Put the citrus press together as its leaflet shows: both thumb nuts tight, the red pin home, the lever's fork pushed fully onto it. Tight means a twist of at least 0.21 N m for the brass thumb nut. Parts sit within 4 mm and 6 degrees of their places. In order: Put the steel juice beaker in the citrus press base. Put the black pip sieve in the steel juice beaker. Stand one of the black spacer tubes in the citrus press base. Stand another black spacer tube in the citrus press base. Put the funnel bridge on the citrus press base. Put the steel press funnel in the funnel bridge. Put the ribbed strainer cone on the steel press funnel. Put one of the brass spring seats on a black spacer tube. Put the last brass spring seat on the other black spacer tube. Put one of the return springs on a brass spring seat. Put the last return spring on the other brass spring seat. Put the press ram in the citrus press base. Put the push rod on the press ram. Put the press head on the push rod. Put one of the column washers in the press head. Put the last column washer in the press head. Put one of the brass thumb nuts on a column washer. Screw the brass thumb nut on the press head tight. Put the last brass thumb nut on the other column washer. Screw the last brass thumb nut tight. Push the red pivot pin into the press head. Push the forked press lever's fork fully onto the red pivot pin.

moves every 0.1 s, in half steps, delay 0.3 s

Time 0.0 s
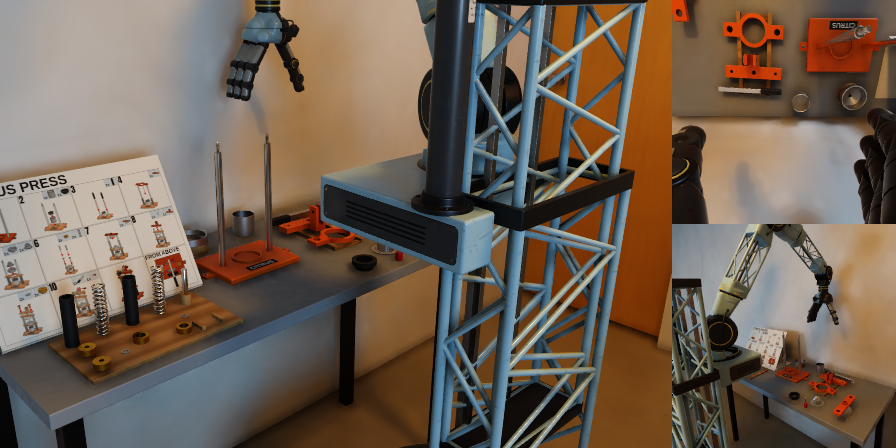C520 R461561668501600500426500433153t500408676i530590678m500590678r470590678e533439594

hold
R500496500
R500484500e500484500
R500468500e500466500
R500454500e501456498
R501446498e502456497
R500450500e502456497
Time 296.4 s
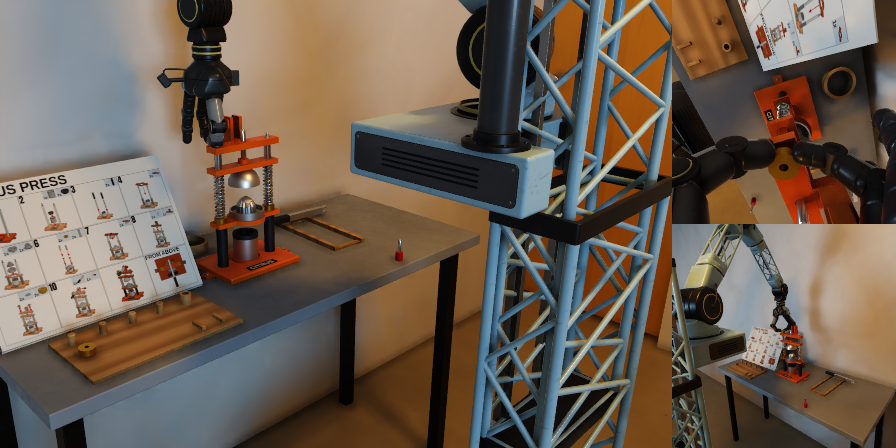C520 R436582604500600501459499591016t500480656i530595676m500519659r470594676e496425556

R509500501t500499499i500502499m500499499r500502499
Rt500494500i500511494m500503499r500510495
Rt500490501i500517491m500507499r500517491
Rt500489501i500517490m500508499r500520488
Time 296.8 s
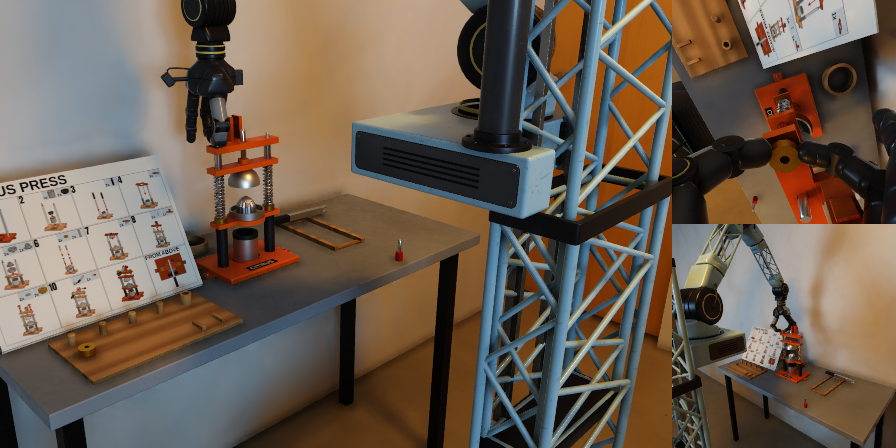C520 R437582604500600501461499592022t500477657i530595676m500522660r470594676e497425556

Rt500494501i500516489m500507499r500520486
R500500500t500499501i500513490m500502500r500514490
Ri500510492m500499501
Ri500506495m500498501r500503497
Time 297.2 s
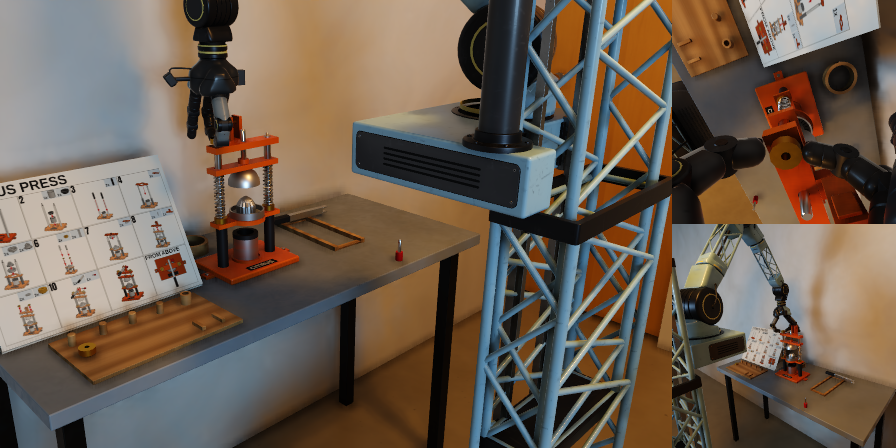C520 R438582605500600500461500592036t500469657i530610669m500528660r470610668e497424556

R502500501i500503497r500501499
hold
Ri500501499
hold
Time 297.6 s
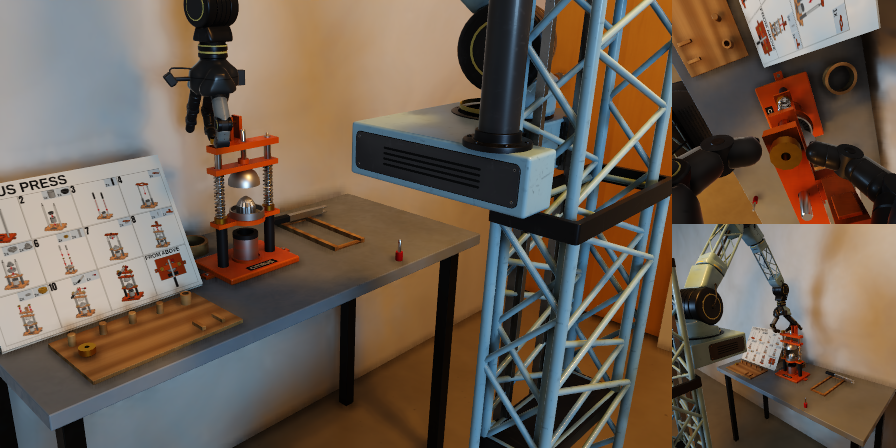C520 R438582605500600500461500592039t500468658i530623659m500530660r470624658e497424557

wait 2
R500500500
hold
R500502500
hold
R500500500
hold
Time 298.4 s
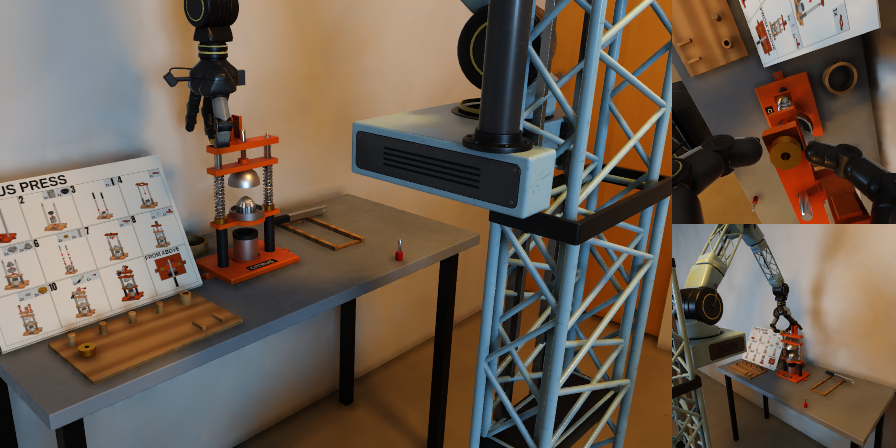C520 R438582605500600500461500592038t500468658i530625657m500530660r470625657e497424557

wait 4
R500500500500482500500
R500500500500462500500
R501498498500448500500
R501498498500438500500
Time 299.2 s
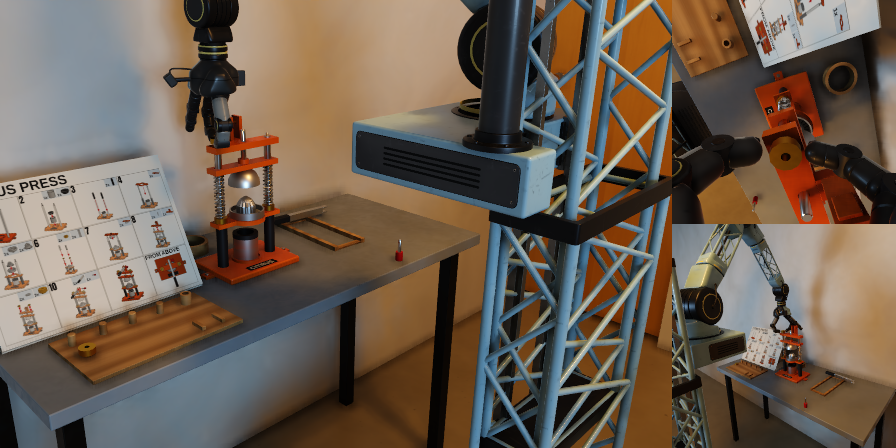C520 R438582605500600500459500591038t500468658i530625657m500530660r470625657e497425557

R501500498500432500500
R502500501500432500500
R502500501500434500500
R501500498500438500500
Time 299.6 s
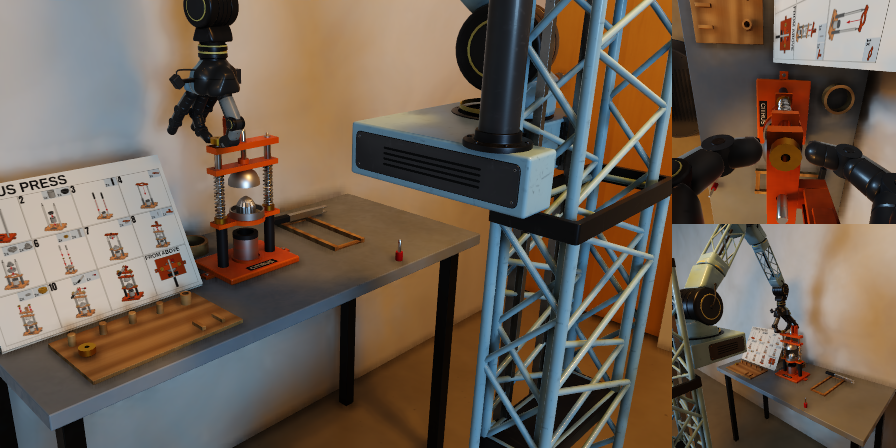C520 R438582604500600500426500567038t500468658i530625657m500530660r470625657e500424561

R501500498500450500500
R503500500500464500500
R502500501500480500500
R500500500
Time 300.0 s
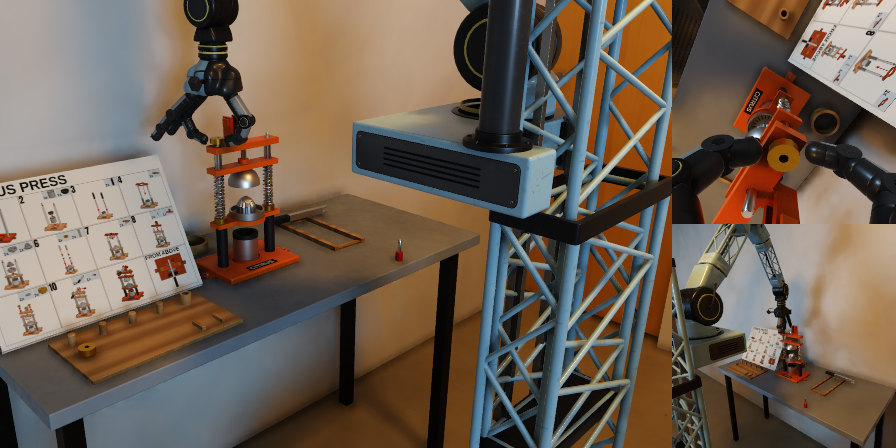C520 R438582604500600500403500524038t500468658i530625657m500530660r470625657e504424566

hold
hold
Rt500502500m500498500
Rt500505500m500495500
Rt500509500m500491500
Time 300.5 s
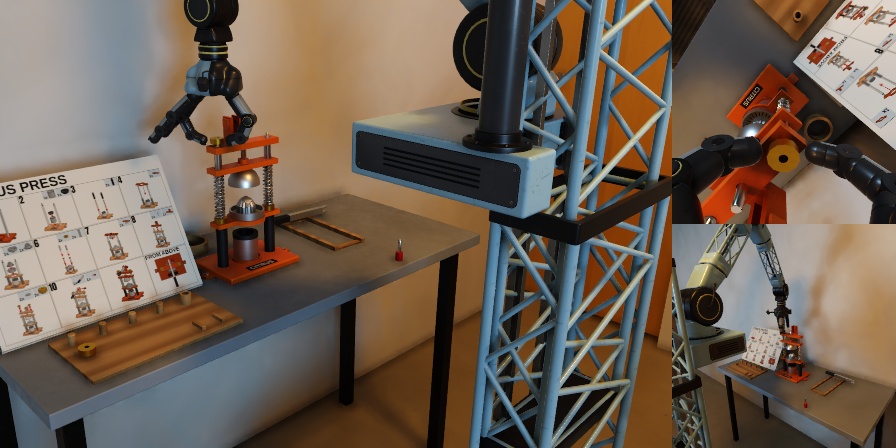C520 R439582604500600500401500512038t500468658i530625657m500530660r470625657e505424569

Rt500511500m500489500
Rt500501499i500499501m500497499r500499501
Rt500504497i500495505m500491495r500495504
Rt500509493i500493506m500482488r500493506
Rt500514492i500493506m500477486r500493506
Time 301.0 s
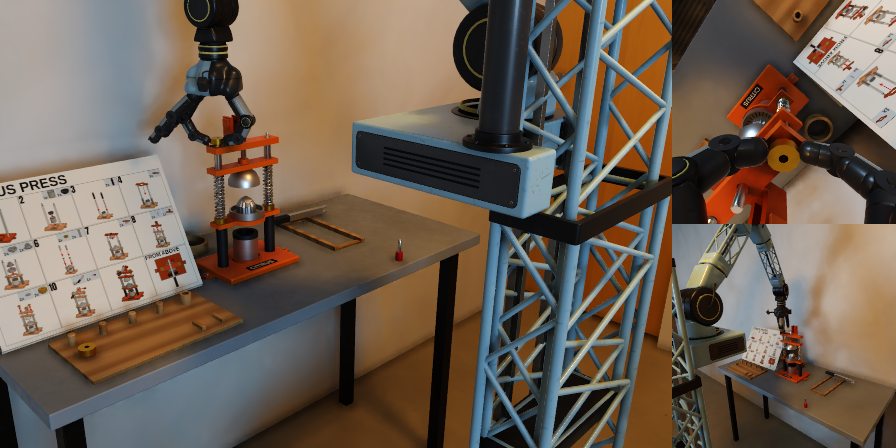C520 R439582604500600500401500512025t500475658i530625657m500523660r470625657e505424569

Rt500512493i500492506m500479488r500492506
Rt500514493i500492506m500477488r500492506
Ri500492506r500492506
Ri500492505r500492505
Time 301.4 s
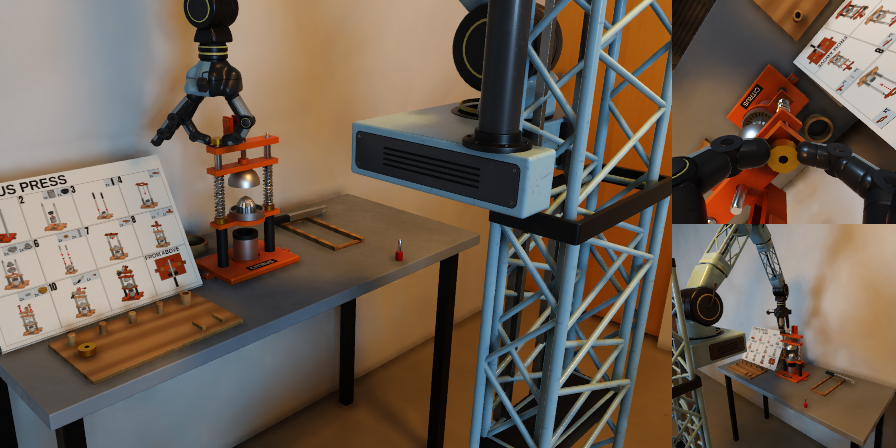C520 R439582604500600500401500512022t500476657i530619662m500521659r470619662e505424569

Rt500514493i500492505r500492505
Ri500494504r500493504
Ri500493504m500477487r500493504
hold
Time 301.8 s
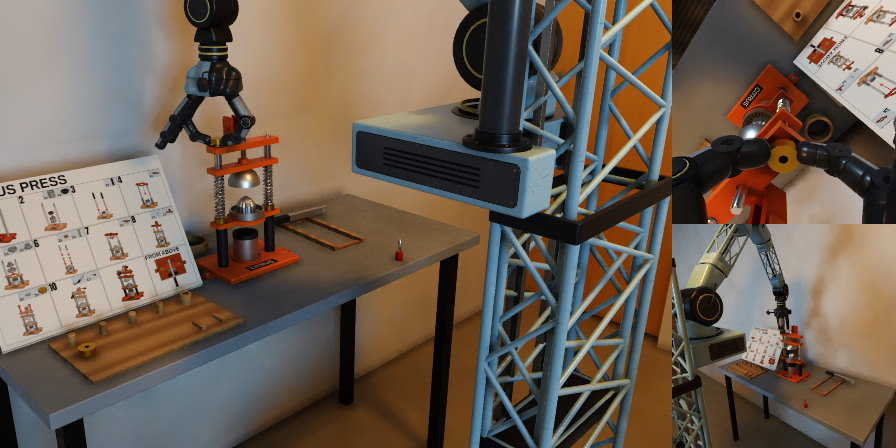C520 R439582604500600500401500512021t500476657i530610669m500521659r470610669e505424569

Ri500498501r500495502
Ri500498501r500496502
hold
Rr500496502
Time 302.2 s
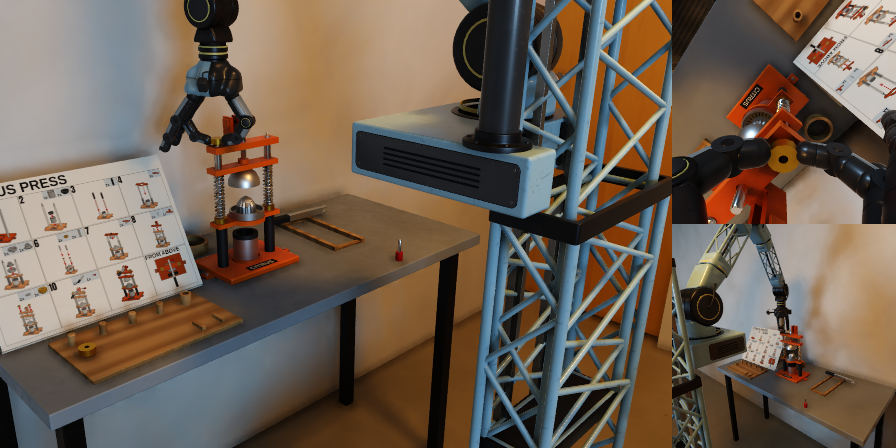C520 R439582604500600500401500512021t500476657i530601674m500521659r470601674e505424569

hold
R500496500
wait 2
R500496500500516500500
R500496500500534500500
R500496500500548500500
R500496503500554500500
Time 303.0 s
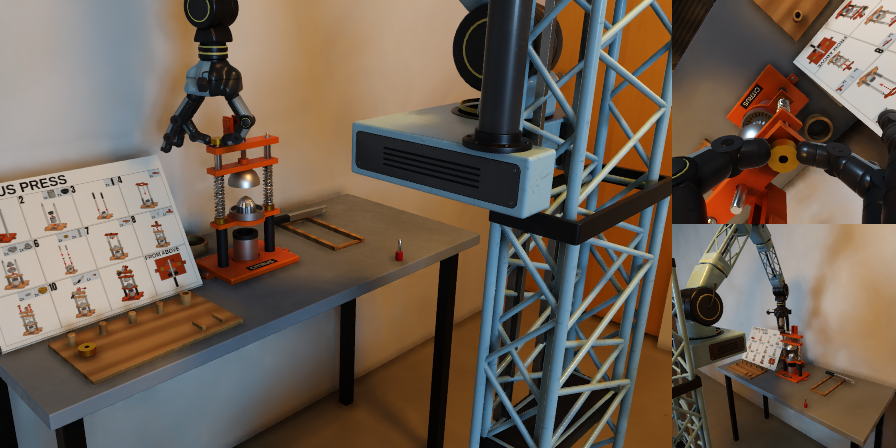C520 R439582604500600500401500512021t500476657i530599675m500521659r470595677e505424569

R501496506500548500500
R505496506500536500500
R507496507500520500500t500511495i500499500m500480489
R507496507t500510495m500481489
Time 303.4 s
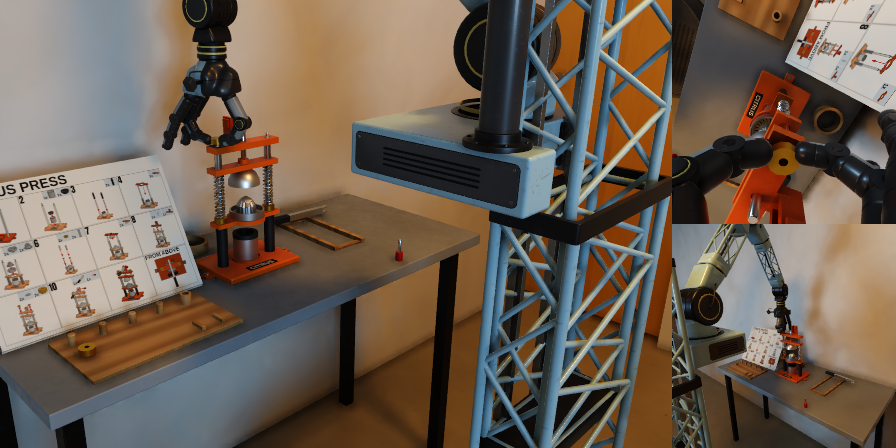C520 R438582603500600500409500542018t500478656i530599675m500519659r470595677e502424565

Ri500498500m500482490
Rt500509496i500497501m500483491
R509496509500504500500t500508496i500497501m500484491
R509496509500520500500
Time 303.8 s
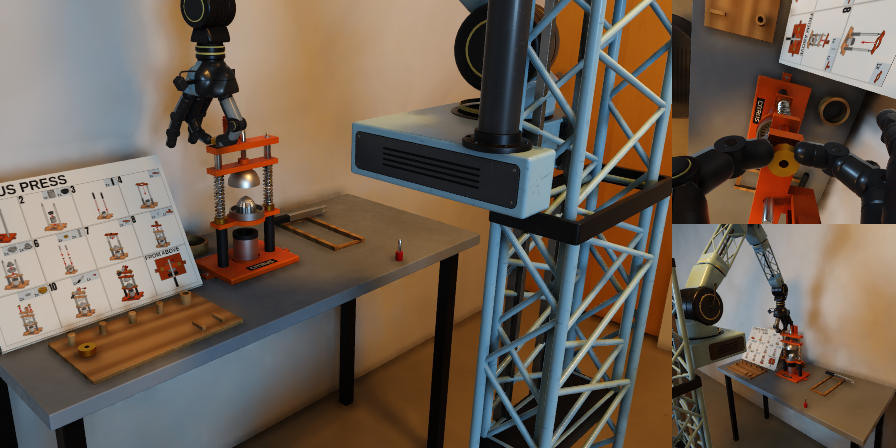C520 R437582603500600500417500556017t500479656i530598675m500519659r470595677e501424563

R507498510499534502500t500507496m500484491
R509498509499538502500m500485492
R510498510500536500500t500507497
R512498511500522500500
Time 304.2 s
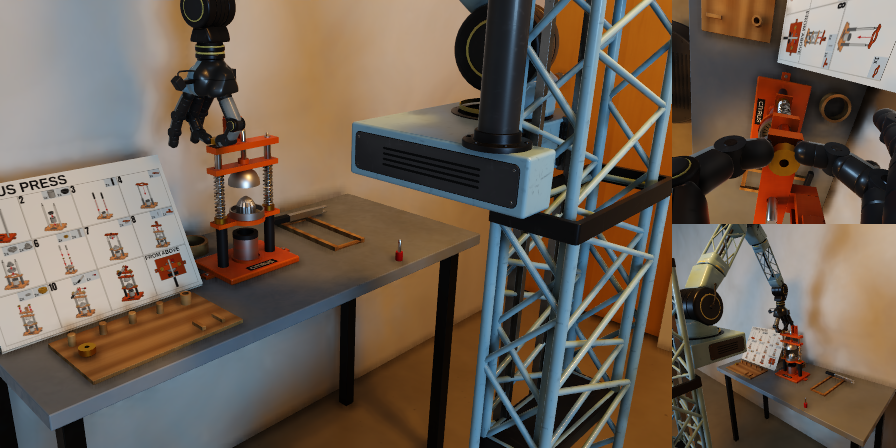C520 R437582603500600500423500563018t500479656i530595676m500519659r470595677e500424562

hold
Rt500506497m500487493
R515498511t500505497
R515498511497506500500m500488493
